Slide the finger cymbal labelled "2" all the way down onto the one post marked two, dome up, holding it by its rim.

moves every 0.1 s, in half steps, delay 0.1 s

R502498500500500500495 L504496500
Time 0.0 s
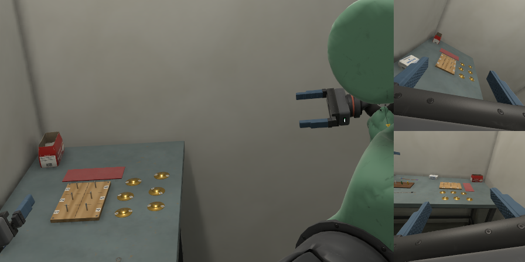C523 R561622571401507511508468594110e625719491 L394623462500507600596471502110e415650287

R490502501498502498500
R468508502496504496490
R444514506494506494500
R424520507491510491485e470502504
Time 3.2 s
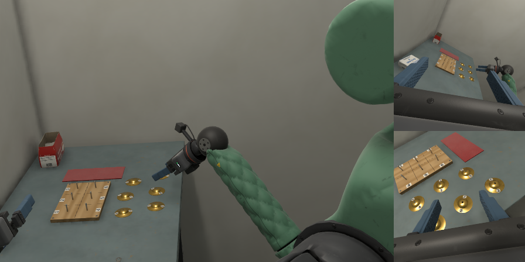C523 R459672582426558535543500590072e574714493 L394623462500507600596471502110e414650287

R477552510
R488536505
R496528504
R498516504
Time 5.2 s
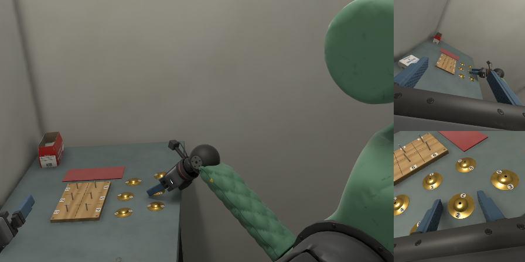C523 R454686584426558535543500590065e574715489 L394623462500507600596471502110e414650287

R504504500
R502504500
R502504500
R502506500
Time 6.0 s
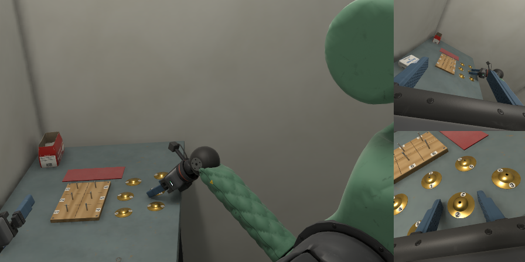C523 R453687584426558535543500590065e574716489 L394623462500507600596471502110e414650287

hold
hold
R502498500500500500477
R502500500
hold
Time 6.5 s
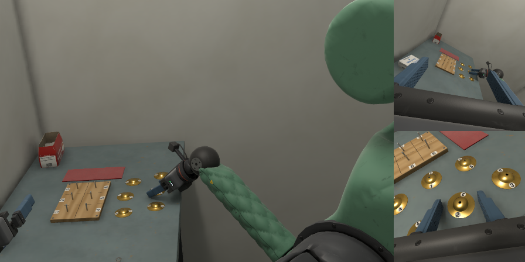C523 R453687584426558535543500590056e574716489 L394623462500507600596471502110e414650287

hold
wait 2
R500486500
R494472498
R490454499
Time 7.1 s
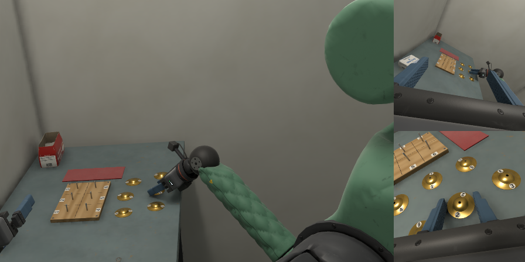C523 R453685584426558535543500590050e574715489 L394623462500507600596471502110e414650287

R484442497
R465436492500498500500
R443436488500496500500e465460550
R419456483500494500500e463456553
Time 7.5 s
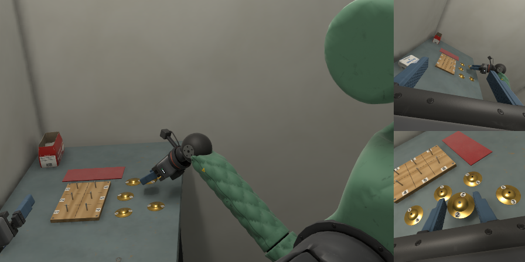C523 R447674583426558534542500591050e569712494 L394623462500507600596471502110e415650287

R405482482e467454554
R396496479500496502500e459456541
R397496481500496502500e459452545
R394496479500494502500e444452532
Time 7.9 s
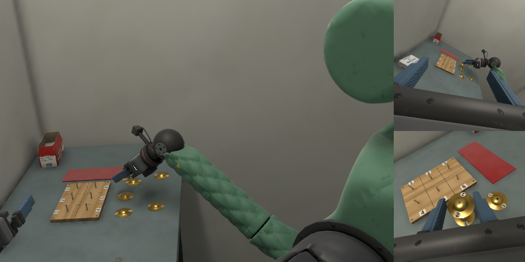C523 R426671579425558532539500592050e562703504 L394623462500507600596471502110e415650287

R394496479e440446532
R396496477500496500500e440444528
R405496482500496500500e444440530
R421504483500496502500e454446527
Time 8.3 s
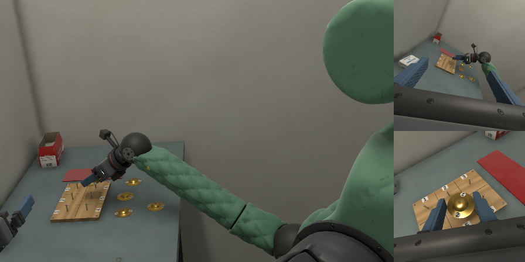C523 R403671575424558530537500593050e551692511 L394623462500507600596471502110e414650287

R443512488e465464512
R467520492
R484524495
R494522498
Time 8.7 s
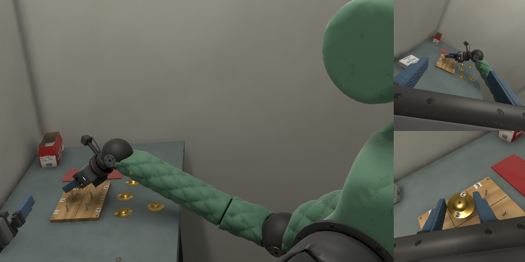C523 R391674573424558529535500594050e545685515 L394623462500507600596471502110e415650287

R500516500
R502508500
hold
hold
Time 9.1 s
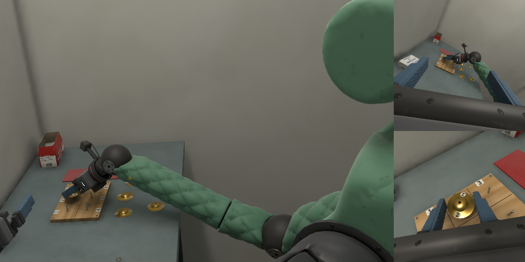C523 R391678573424557529535500594050e545686514 L394623462500507600596471502110e415650287

hold
R502498500
R502502500
R502504500
R502504502
R502504502
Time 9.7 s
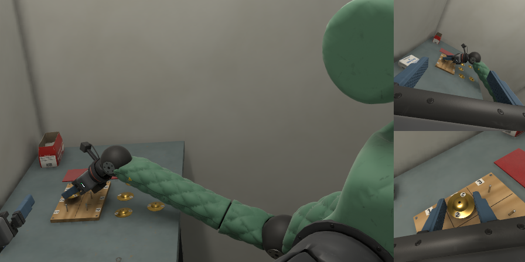C523 R390679573424557529535500594050e545686513 L394623462500507600596471502110e415650287

R504504500
R504504500
R502506500
R502506500
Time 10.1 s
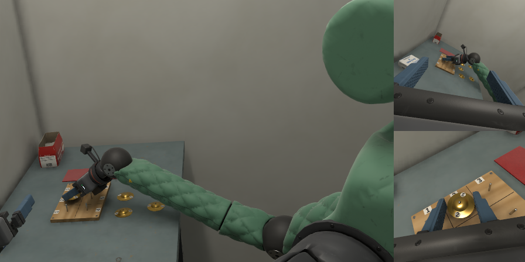C523 R390681573424557529535500594050e545687513 L394623462500507600596471502110e415650287

R504506500
R504506500
R502504500
R502504500
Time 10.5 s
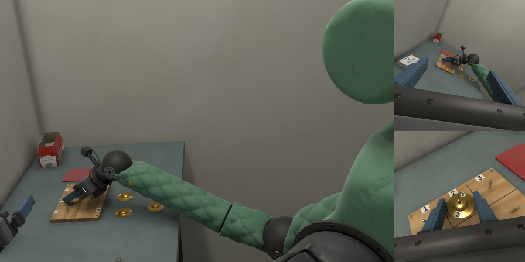C523 R390683573424558529535500594050e546687513 L394623462500507600596471502110e415650287

R502502500
R504504500
R504506500
R502496500500500500500
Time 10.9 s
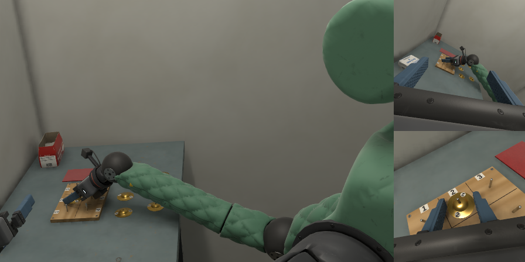C523 R390684573423557529535500594050e546688512 L394623462500507600596471502110e415650287

hold
hold
hold
hold
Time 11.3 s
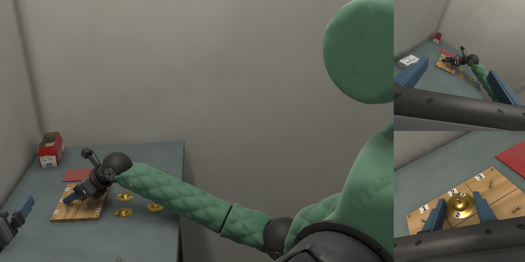C523 R390684573423557529535500594050e546687513 L394623462500507600596471502110e415650287

hold
R504496500500500500510
hold
hold
hold
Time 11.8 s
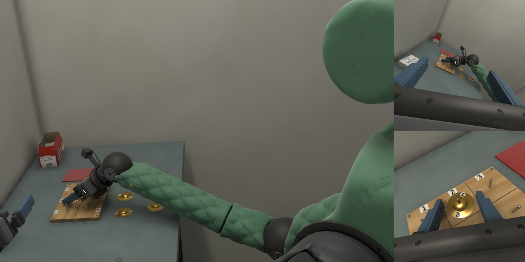C523 R390684573423557529535500594060e546688513 L394623462500507600596471502110e415650287

hold
R502488500
R502476500
R504460500
R504446500
R512434495
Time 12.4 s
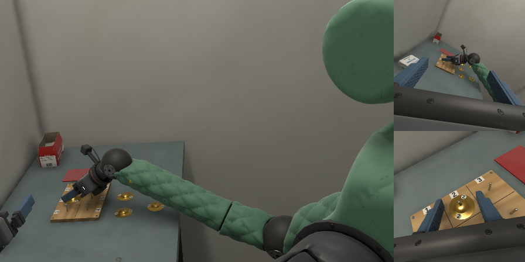C523 R390680573423557529535500593060e545686514 L394623462500507600596471502110e415650287

R525424490
R545424485
R565430478e523506511
R567448478e526514504
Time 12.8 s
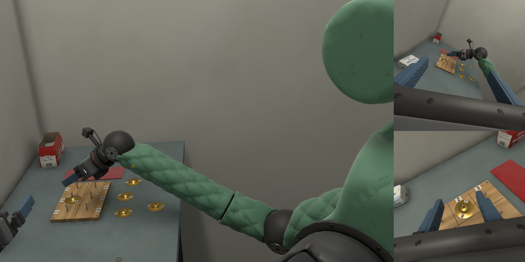C523 R395665571423557529536500593060e547684517 L394623462500507600596471502110e415650287

R557460480
R535476488
R516490495
hold
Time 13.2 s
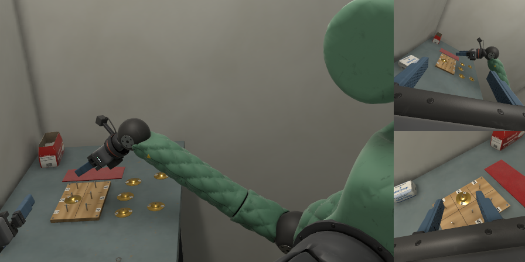C523 R407656567423557529536500593060e553687518 L394623462500507600596471502110e415650287

hold
hold
hold
R504496500
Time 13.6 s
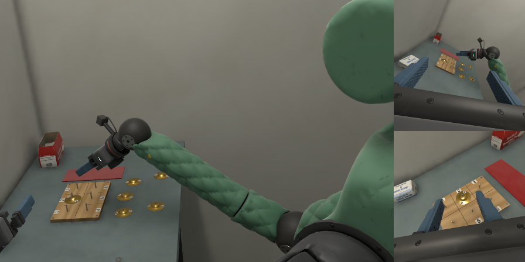C523 R407656567423557529536500593060e554687518 L394623462500507600596471502110e415650287

hold
hold
hold
hold
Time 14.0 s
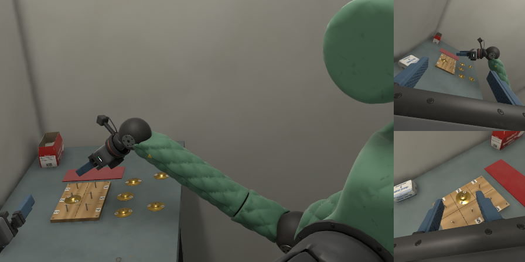C523 R407656567423557529535500593060e554687518 L394623462500507600596471502110e415650287

hold
hold
hold
hold
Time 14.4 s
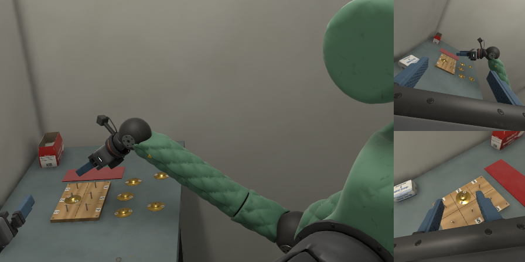C523 R407656567423557529535500593060e554687518 L394623462500507600596471502110e415650287

done
